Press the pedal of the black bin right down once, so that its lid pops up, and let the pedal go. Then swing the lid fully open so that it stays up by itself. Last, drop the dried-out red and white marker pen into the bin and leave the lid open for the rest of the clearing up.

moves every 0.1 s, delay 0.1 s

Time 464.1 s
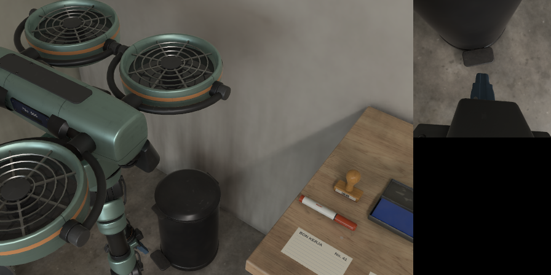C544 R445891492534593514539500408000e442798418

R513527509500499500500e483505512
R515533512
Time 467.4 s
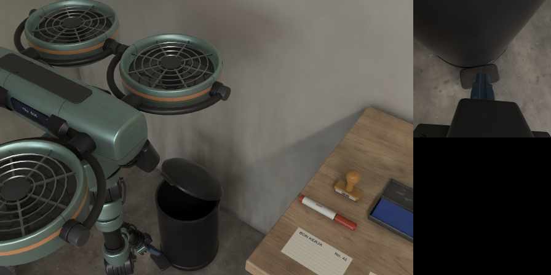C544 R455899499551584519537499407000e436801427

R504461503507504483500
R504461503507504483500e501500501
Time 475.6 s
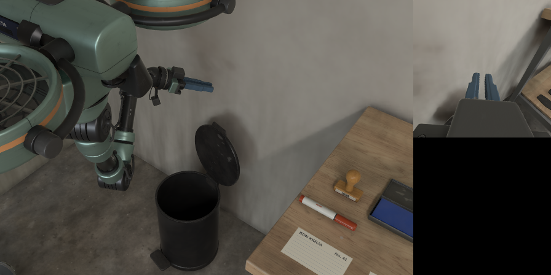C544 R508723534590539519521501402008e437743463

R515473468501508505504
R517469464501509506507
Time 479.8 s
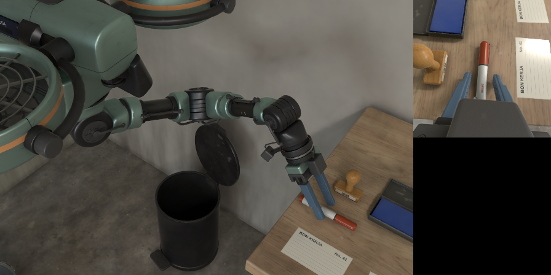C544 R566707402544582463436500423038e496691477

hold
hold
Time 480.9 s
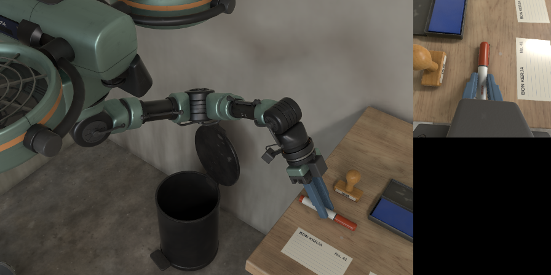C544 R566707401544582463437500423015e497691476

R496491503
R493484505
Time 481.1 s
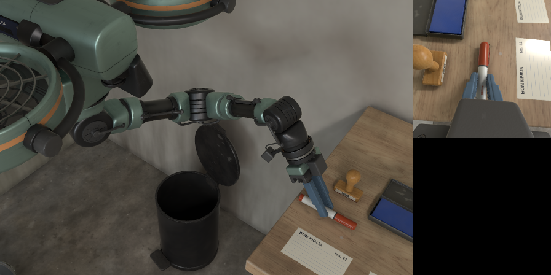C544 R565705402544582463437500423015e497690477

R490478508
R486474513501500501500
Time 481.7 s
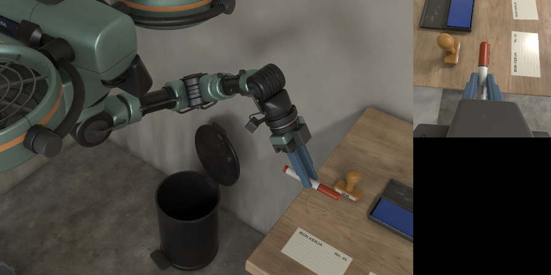C544 R554692416543584468438502422015e493684486

R468497541505499504500e472485533
R466500542505499505500e465481536
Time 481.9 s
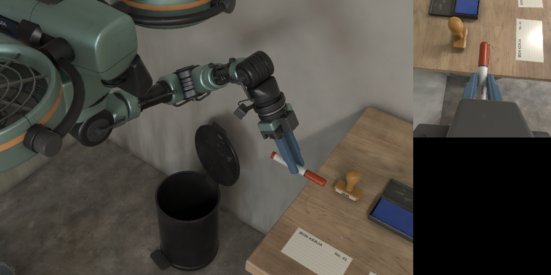C544 R547691425541587471438503421015e487681493

R467503541505499505500e463480532
R469509538506499505500e462488528
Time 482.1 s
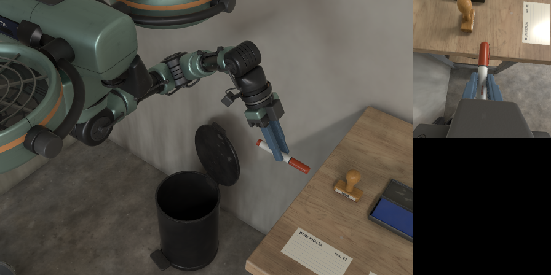C544 R542691432539588474439504421015e483679497

R471518535506499505500e467501520
R474528532505499504500e464505518
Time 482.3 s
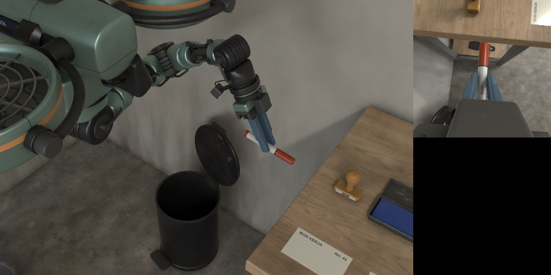C544 R534695443536591479439506421015e471677506

R475536529505499504500e464507515
R475539527505498504500e466512511
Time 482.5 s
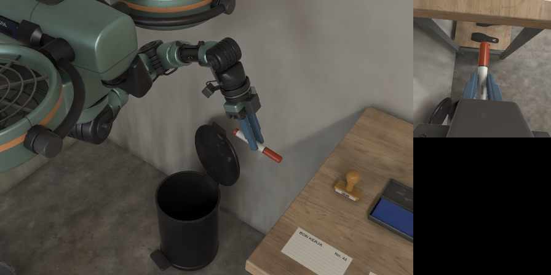C544 R529703450534593483440508421015e463678510

R476540526505498505500e468518508
R476540527506499505500e469520505
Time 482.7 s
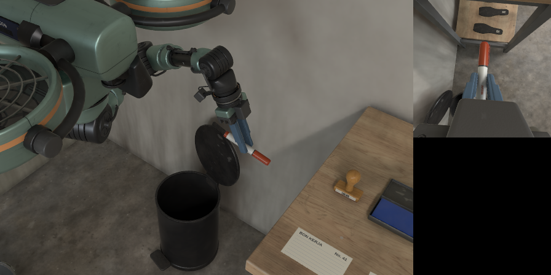C544 R525710454532594486441508420015e459680512

R476541527506499504500e468520502
R476541526505499504500e465518501
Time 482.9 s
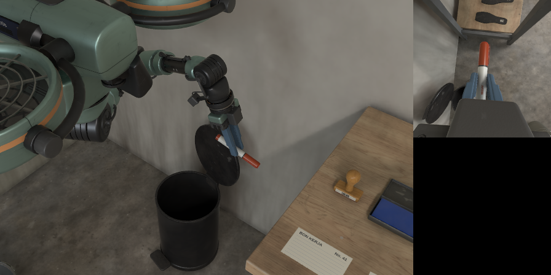C544 R519721462528596492441511420015e448687514

R476540526505499504500
R477540527506498504500
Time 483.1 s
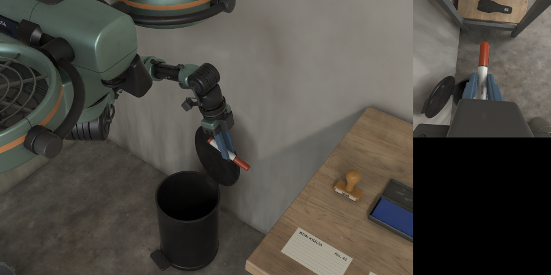C544 R514730468526597496441512420015e440691514

R476540527506498504500
R476540527506499504500
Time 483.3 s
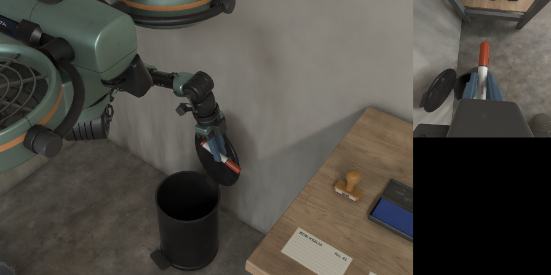C544 R509739474523597501442514420015e432695513

R476540526505499504500
R476539526505498505500e473505494
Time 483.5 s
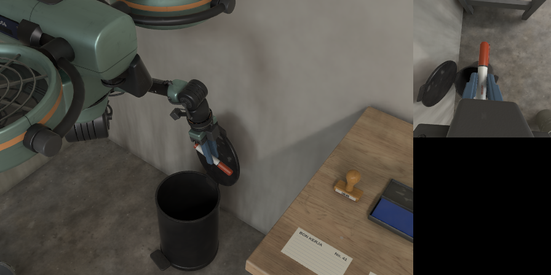C544 R505746479521598504442516420015e428696513

R476539527505498504500e476502493
R476540527506499504500
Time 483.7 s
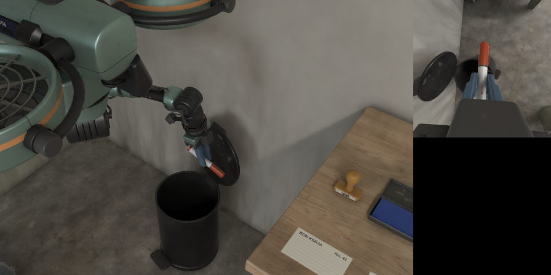C544 R499757487517598509443517420015e419698511

R477540526505499504500
R479541525504499503500
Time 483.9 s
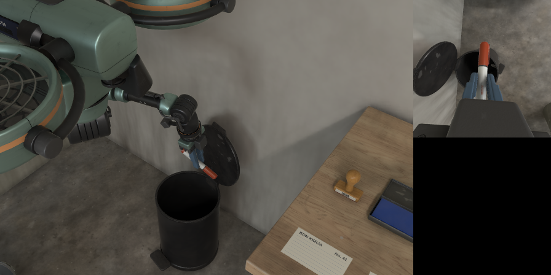C544 R495764491515598512443519420015e416698510

R481542524504499503500
R484544523
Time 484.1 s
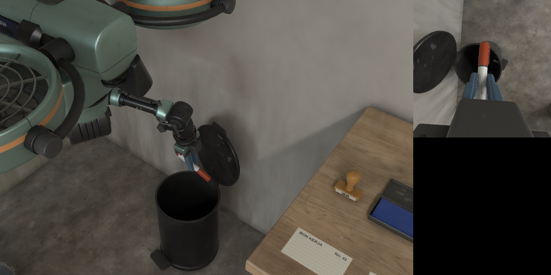C544 R490776498512598516443520420015e410700508

R488546521502500501500
R490547520
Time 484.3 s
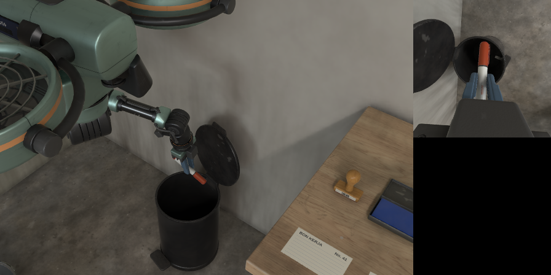C544 R487786503511598517443520421015e409703506

R491547519
R492547519
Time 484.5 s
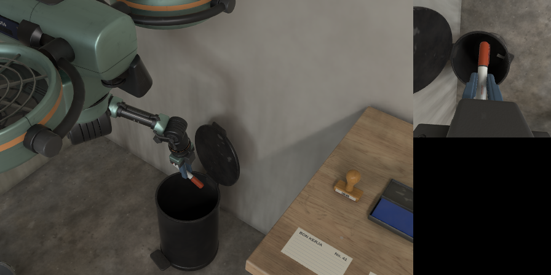C544 R485797508511598518443521421015e409706505

R492547519
R493547518
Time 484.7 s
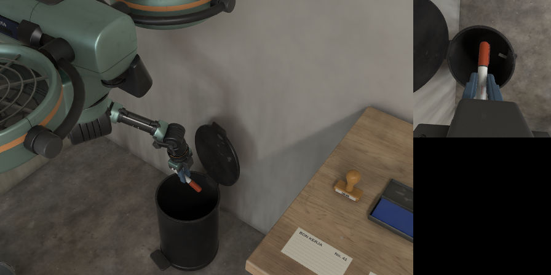C544 R484808512511598518443521421015e411709503

R495546516
R497545512
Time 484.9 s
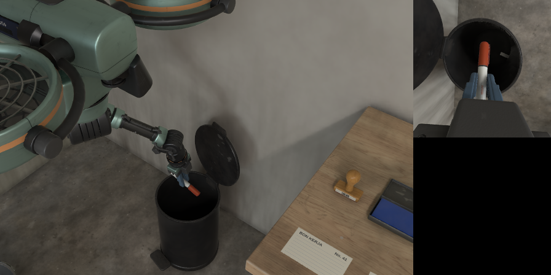C544 R483818516511598517443521421015e414713501

R500543511e517525486
R502542509e521526484
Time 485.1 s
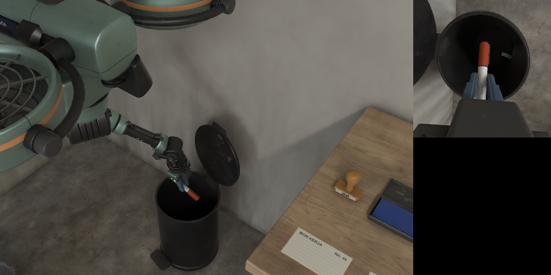C544 R483828518511598517443521421015e418719498

R503541507e526522487
R503537506
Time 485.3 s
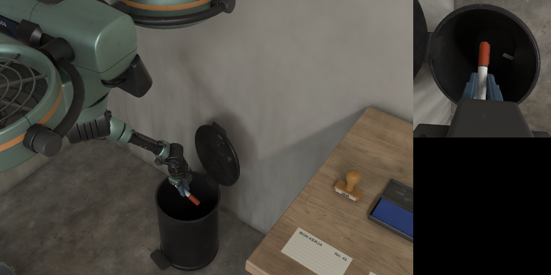C544 R483835519511598517443521421015e420721497

R503532505
R502522504
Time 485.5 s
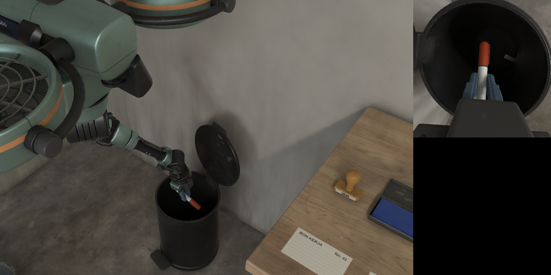C544 R484845521511598517443521421015e429727492

R501513503
R500506502
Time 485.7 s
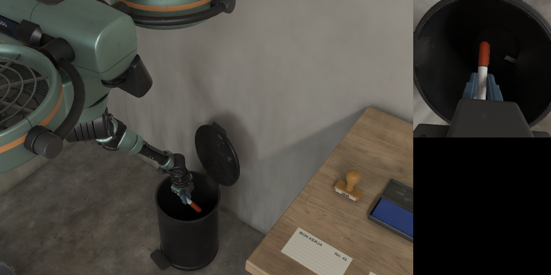C544 R485848521511598518443521421015e433728491

hold
hold
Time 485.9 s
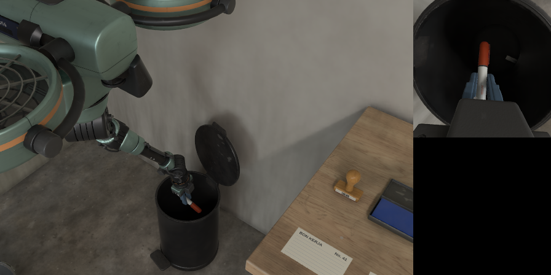C544 R484849521511598518443521421015e433729491

R500500500500500500534
R500500500
hold
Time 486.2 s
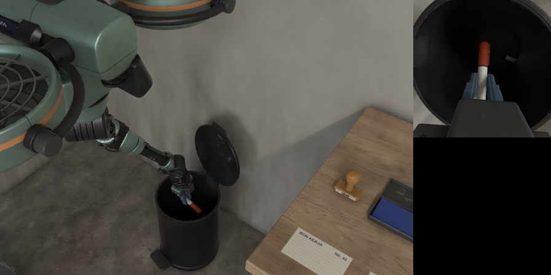C544 R484849521511598518443521421024e433729491

hold
hold
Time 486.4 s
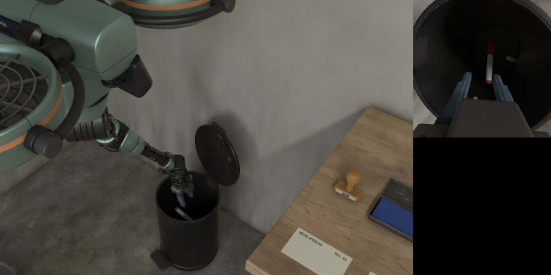C544 R484849521511598518443521421049e433729491

hold
R500499500499500500504
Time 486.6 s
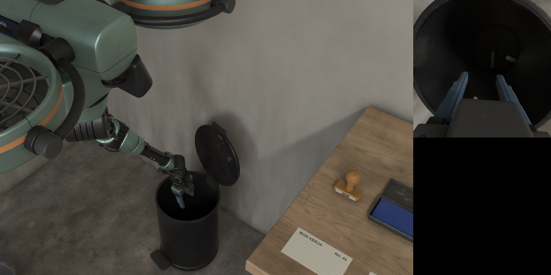C544 R484849521511598518443521421049e433729491

R499495499
R498489498499500501503
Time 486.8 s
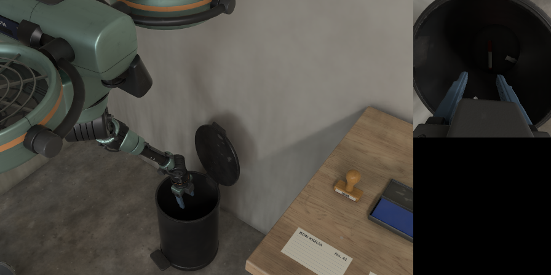C544 R484848521511598517443520420053e432728491

R496480496498500501500
R494472493497500502504
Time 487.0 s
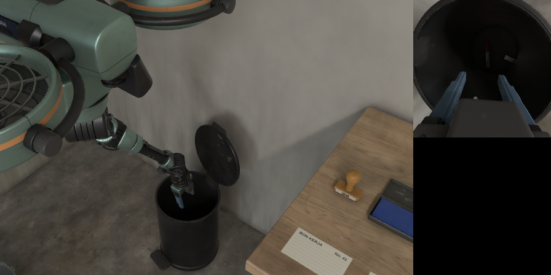C544 R484845521510598516443519420056e428726493

R492464491496500503500
R492460490495500503500
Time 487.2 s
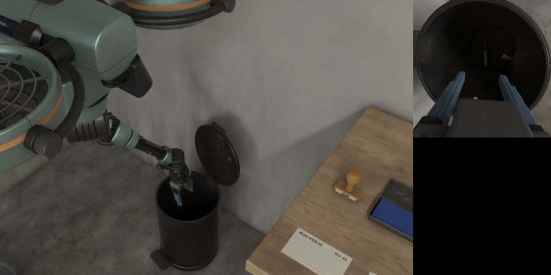C544 R483840519509598515442517420060e426724495

R492462491495500502500
R493468492496500502500
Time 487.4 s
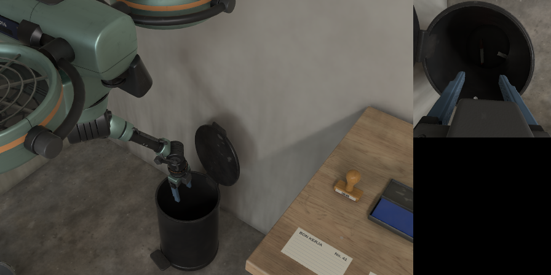C544 R480829517507599511442513419060e417717499

R495478494
R497486497498500501500
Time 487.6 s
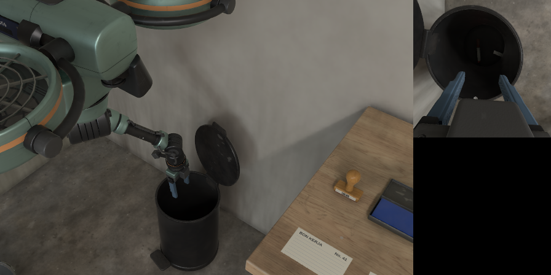C544 R479822515505599508442510419060e415714501

R499493499
R500498500
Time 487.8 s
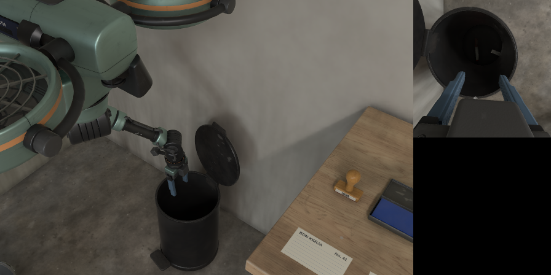C544 R478820515505600507442509419060e414713501

hold
hold
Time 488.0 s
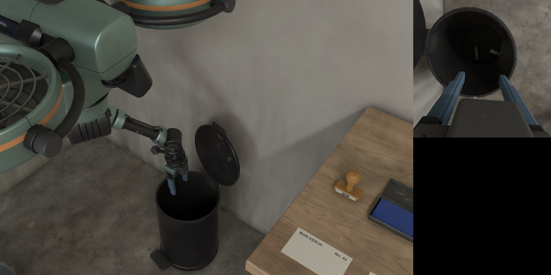C544 R478820515505600507442508419060e414713501

hold
hold
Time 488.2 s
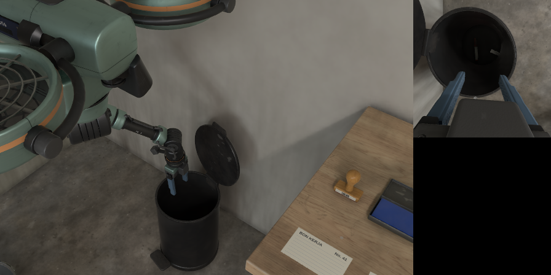C544 R478820515505600507442508419060e414713501

hold
hold
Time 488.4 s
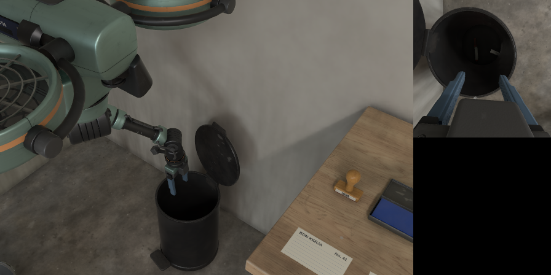C544 R478820515505600507442508419060e414713501

hold
hold
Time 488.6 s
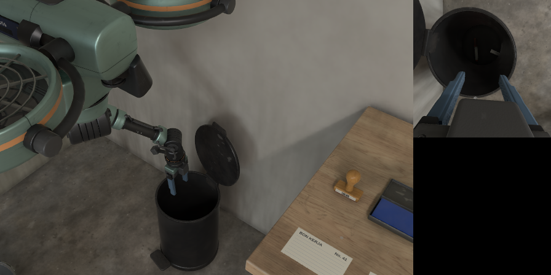C544 R478820515505600507442508419060e414713501

done
